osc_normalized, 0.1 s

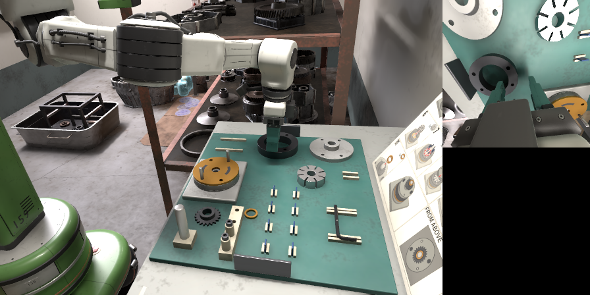R 821 97 67, -6 0 -100, -2 -100 0, 52. Base. Camera 878 -650 507, -22 83 -52, 97 21 -8

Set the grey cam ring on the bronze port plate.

[0.005, 0.001, -0.021, 0.000, 0.000, 0.000, -0.11, 0.000, 0.000, 0.000]
